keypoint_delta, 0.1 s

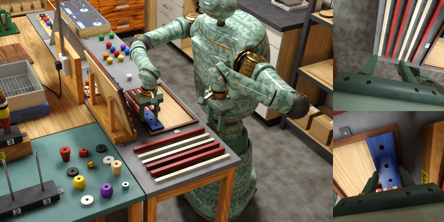R -41 1069 1486, 0 100 0, -88 0 -47, 55. L 213 939 1276, 1 100 0, -47 0 88, 60. Base. Camera 1101, 2 57 82, 100 -3 0

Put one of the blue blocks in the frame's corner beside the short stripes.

R498502500492500493509500502 L500500500 B500500500
